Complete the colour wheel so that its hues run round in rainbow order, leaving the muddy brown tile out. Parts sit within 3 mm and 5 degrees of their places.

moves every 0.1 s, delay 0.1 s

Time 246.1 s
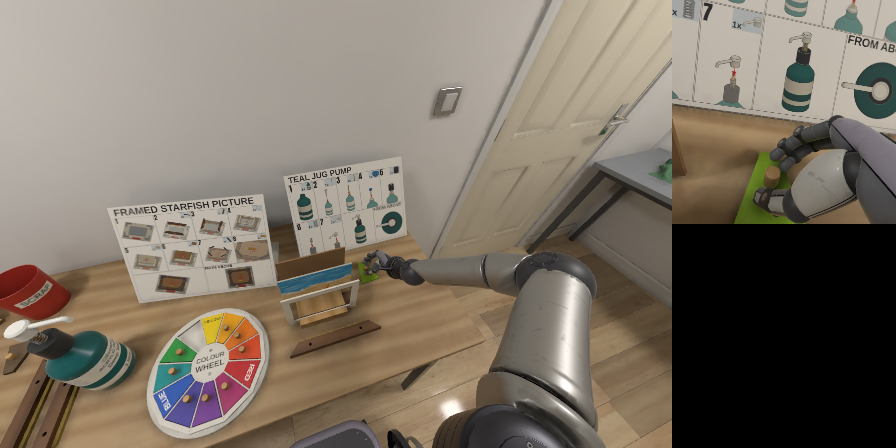C545 R526667364442581506511501599026t512520605i520558605m505558605r492534555e584580298

hold
hold
Rt501506500i500495500m500495500
hold
R499500498t500506500i500495500m500495500
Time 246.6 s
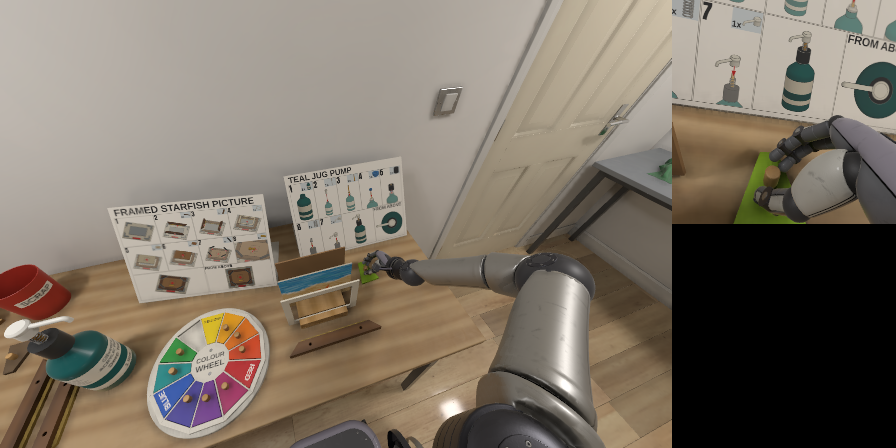C545 R526667364442581506511500599022t512522605i520556606m505557605r492534555e584580298

Rt500505500i500494500m500495500
Rt500504500i500494500m500495500
Rt500505500i500494500m500495500
Rt500505500i500495500m500495500
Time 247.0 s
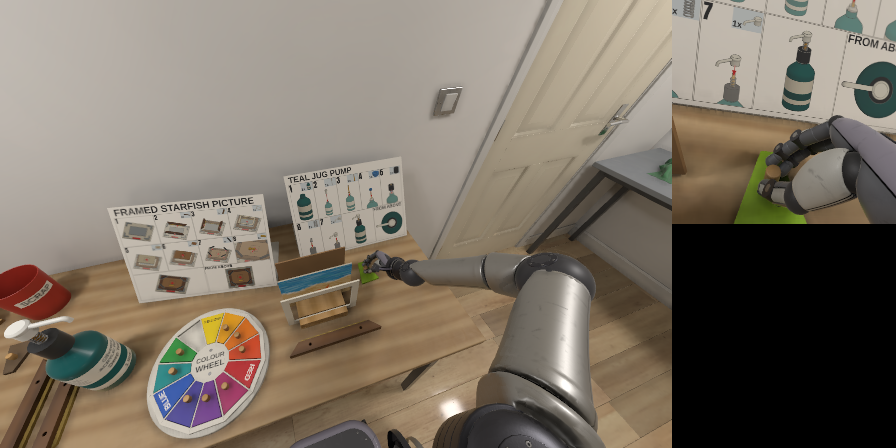C545 R526668364442581506511500599011t513528605i520550606m505551605r492534555e584580298

Rt500503499i500498499m500499499
Rt501507497i499496498m500498498r500500499
Rt501509497i499496498m500497498r500500497
Rt501506498i499497499m500498499
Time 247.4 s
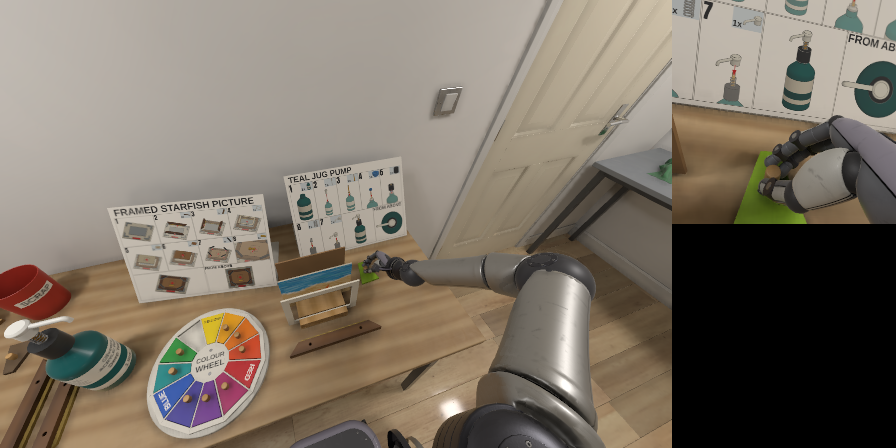C545 R526668364442581506511500599008t513529604i520549606m506550605r492534555e584580298

hold
Rr500500498
hold
hold
Rr500499499
hold
hold
Rr500499499
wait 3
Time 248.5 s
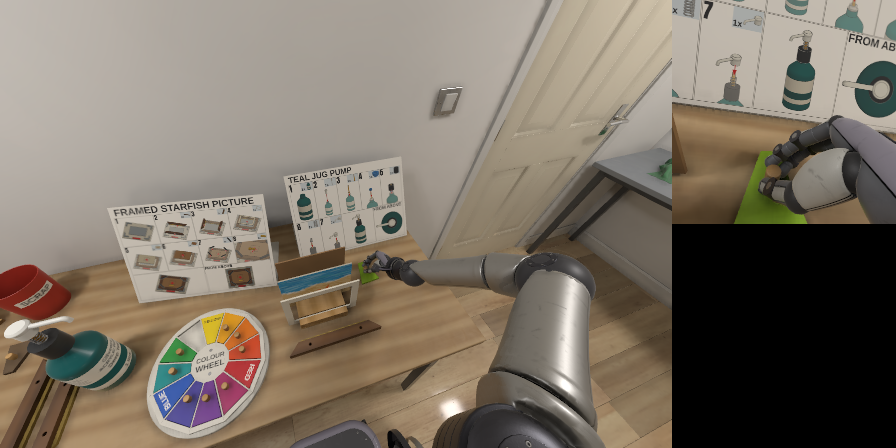C545 R526668364442581506511500599008t513529604i520549606m506550605r492532549e584580298

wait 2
R499491500
R500481500500500499500
R505469502500505499500
R510461503499512499500
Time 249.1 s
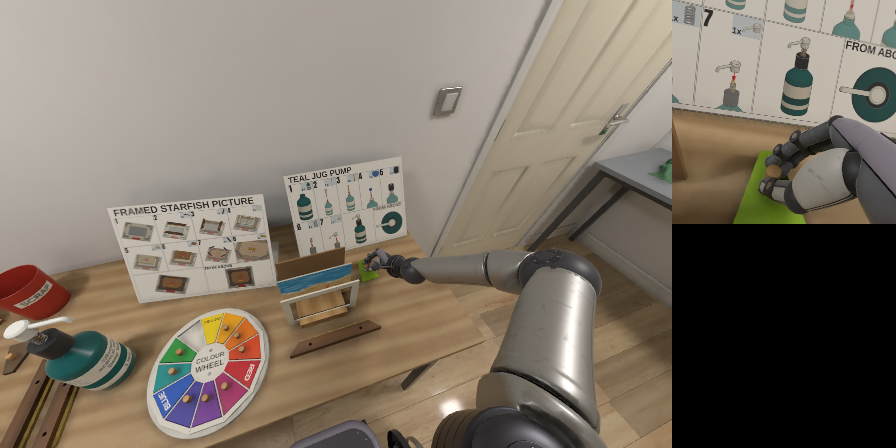C545 R526664364442581506511500599008t513529604i520549606m506550605r492532549e584578298

R516451504499520500500
R519443504499525500500
R519438501500529501500e499447485
R516436498500531503500e497449482
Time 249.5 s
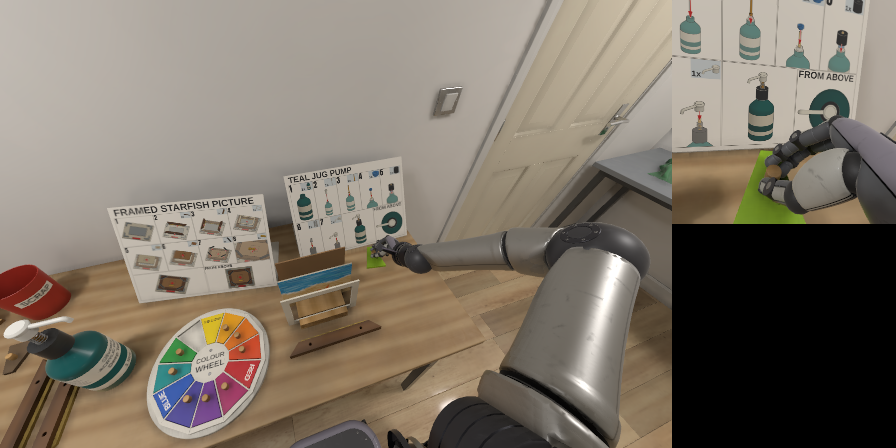C545 R532646366445581519534501594008t513529604i520549606m506550605r492532549e584562296

R511437493502531505500
R506438490504532507500
R499440486506532508500
R494442483507532508500
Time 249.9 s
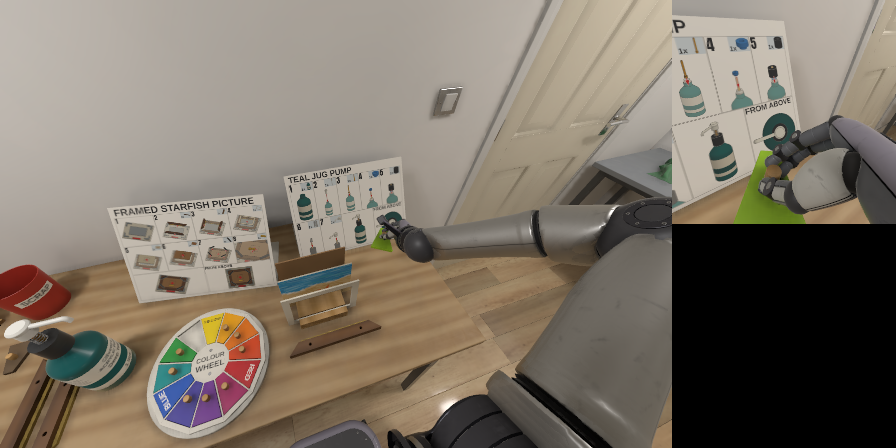C545 R536624365451576542567502574008t513529604i520549606m506550605r492532549e584546289

R487444480507532506500
R483447478506531505500
R482457479504525502500
R484468483501519501500
